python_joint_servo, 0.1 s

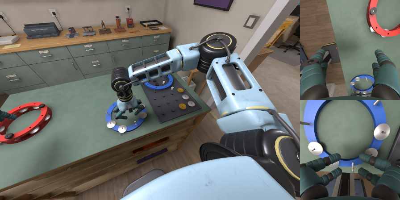R joints 108 30 -110 110 -80 75 -13, 418 -68 61, 1 0 -100, -1 -100 -1, 35, tips 19 -26 110, 19 26 110, -19 25 110, -19 -26 110. L joints 125 70 -107 104 -75 102 22, 437 342 199, 0 0 -100, 98 -21 0, 112, tips 19 66 131, 19 -66 131, -19 -66 131, -19 66 131. Torso joints 680. Base. Head -26 49. Camera 124 -34 497, 59 -29 -76, -44 -90 0
right.servo_j([1.876, 0.519, -1.912, 1.912, -1.390, 1.304, -0.232])
right.gripper.move(0.035)
right.move_thumb(0.019, -0.026, 0.110)
right.move_index(0.019, 0.026, 0.110)
right.move_middle(-0.019, 0.025, 0.110)
right.move_ring(-0.019, -0.026, 0.110)
left.servo_j([2.175, 1.221, -1.870, 1.816, -1.309, 1.782, 0.376])
left.gripper.move(0.112)
left.move_thumb(0.019, 0.066, 0.131)
left.move_index(0.019, -0.066, 0.131)
left.move_middle(-0.019, -0.066, 0.131)
left.move_ring(-0.019, 0.066, 0.131)
torso.move(0.680)
base.move(0.000, 0.000, 0.000)
head.move(-0.460, 0.856)

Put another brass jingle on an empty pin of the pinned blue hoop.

right.servo_j([1.944, 0.811, -1.992, 2.090, -1.419, 1.321, -0.097])
right.gripper.move(0.036)
right.move_middle(-0.019, 0.026, 0.110)
left.servo_j([2.177, 1.220, -1.870, 1.815, -1.309, 1.784, 0.376])
